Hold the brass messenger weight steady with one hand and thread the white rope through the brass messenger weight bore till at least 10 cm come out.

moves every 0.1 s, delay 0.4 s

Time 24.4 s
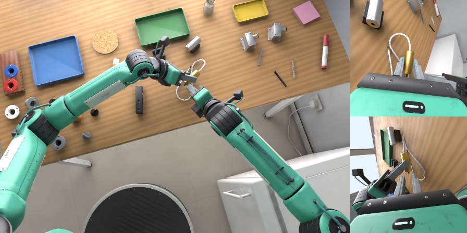C578 R508740325455563564549577459019e590692216 L515743337578563503550441436024e393722287

R499502503
hold
hold
R500499500
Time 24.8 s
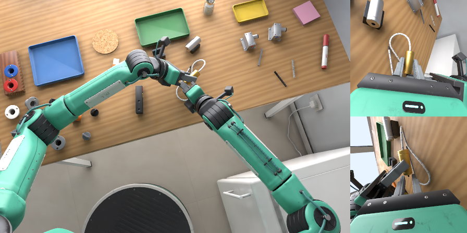C578 R505745331454563563548577459019e584695222 L515743337578563503550441436024e393722287

R500500500500500500481
R500500500
hold
hold
R499498498
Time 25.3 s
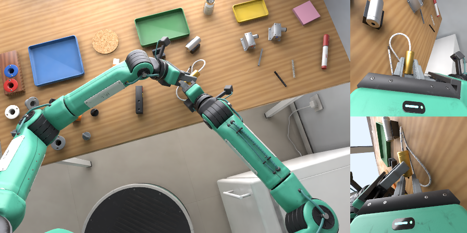C578 R505745332454563563548577459019e584695222 L515743337578563503550441436024e393722287

R493499492
R485501486
R478500480
R475498477
R473498476
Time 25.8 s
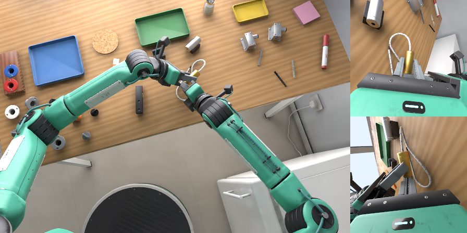C578 R505745332454563563548577459002e584695222 L515743337578563503550441436024e393722287

R472498476
R474498478
R476499479
R480499482
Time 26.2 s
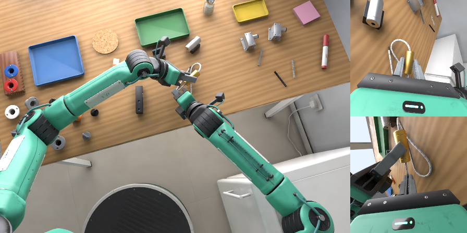C578 R496746323455563563549577459002e582701219 L515743337578563503550441436024e393722287

R485498486
R492498492
hold
hold
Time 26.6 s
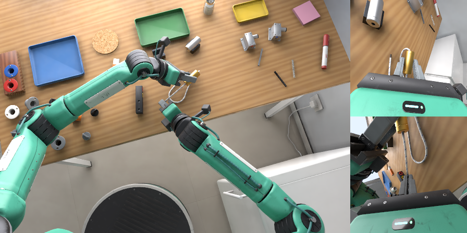C578 R484746313455563563548577459002e579707217 L515743337578563503550441436024e393722287

R501500497 L502499497502501502500
R502501495 L505500494506502506500
R503502493 L507502491509503509500
R504502491 L509502490511503510500
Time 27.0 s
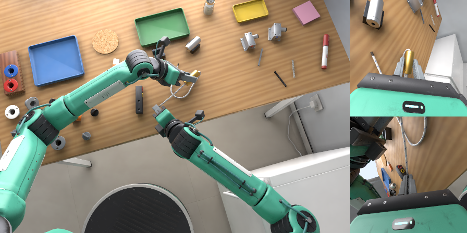C578 R482745311455563563548577459002e579708217 L515743337578563503550441436024e393722287

R505502490 L509502490511503511500
R506502490 L509502489512503512500
R505502491 L509502490512503512500
R504502491 L509502490512503512500
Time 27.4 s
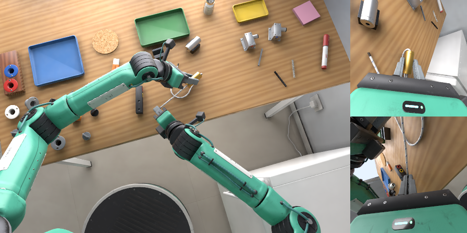C578 R483746309455563563549577459002e580709214 L518745334570571508553456428024e396720290

R504502492 L508501491511503511500
R503502493 L508501491510503511500
R502501495 L507503492509503509500
R502500495 L505505493507503507500
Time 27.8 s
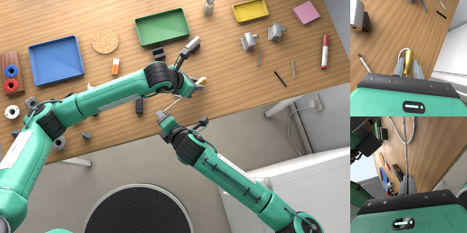C578 R486747305454563563548577459002e583710211 L521746331558580518556477421024e403717292

R502500495 L502509496504501504500
R501500496500500500520 L500510498
R500500498 L499507499500500500500
hold
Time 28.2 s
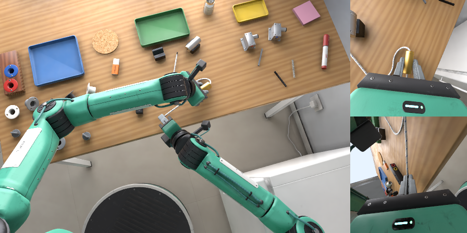C578 R487748303454563563548577459002e584710208 L525748327547584527554497416024e409715294

hold
hold
hold
hold
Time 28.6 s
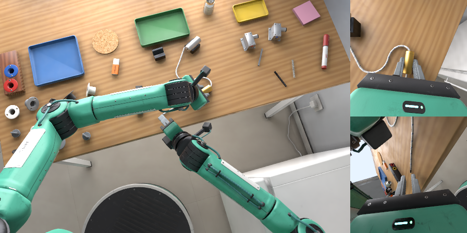C578 R488749302454563563548577459022e584710208 L525752327545585529554500416024e410716293

hold
hold
R498499499
hold
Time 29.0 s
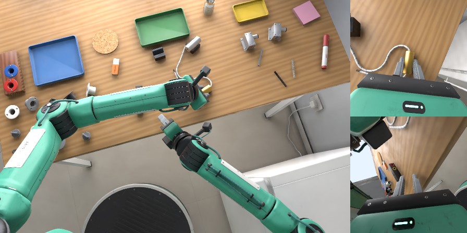C578 R488749302454563563548577459022e584710208 L525752327545585528554500416024e410716293

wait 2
L500499499500500500514
hold
L499499499
hold
R501494495 L498491498
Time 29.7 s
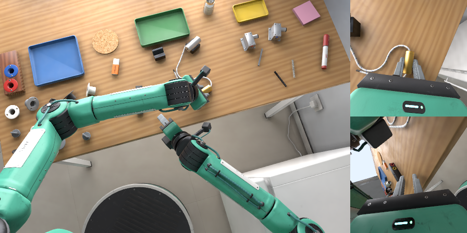C578 R487749302454563563548577459022e584710208 L525752327545585528554500416031e410716293

R503483488 L496476497
R505474482 L492462495
R506469478 L489455492
R506470479 L487456491
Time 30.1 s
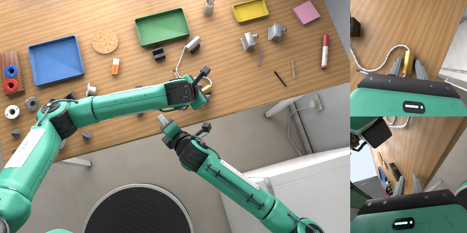C578 R488749302454563563548577459022e585710207 L525752327544585528554500416038e410715293

R505476483 L487463492
R503483488 L491474495e498495504
L496489498
R500498499
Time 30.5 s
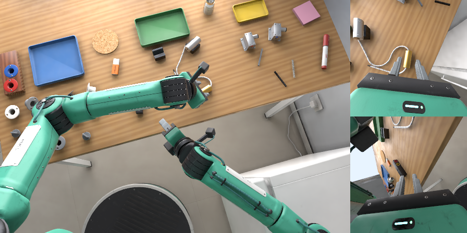C578 R490737294454562563548577459022e591705203 L522735324545585529554500416038e407710297

L500499499
hold
hold
hold
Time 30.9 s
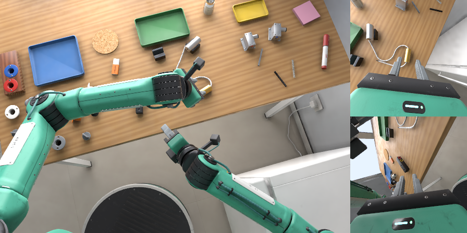C578 R492732290454563563548577458022e593703202 L519727322545585528554500416038e406709298

hold
hold
hold
hold
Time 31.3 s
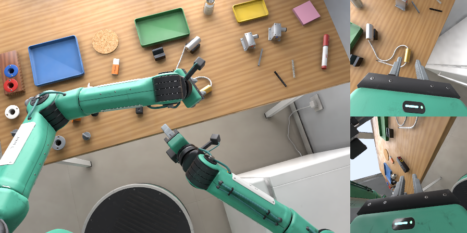C578 R492732290454563563548577459022e593703202 L519727322544585528554500416038e406709298

hold
hold
hold
hold
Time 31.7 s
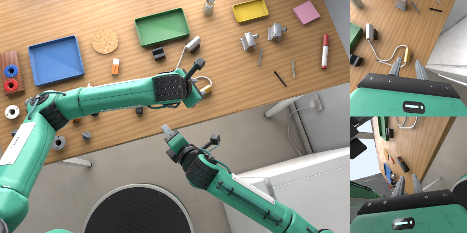C578 R492732290454563563548577459022e593703202 L519727322544585528554500416038e406709298

done
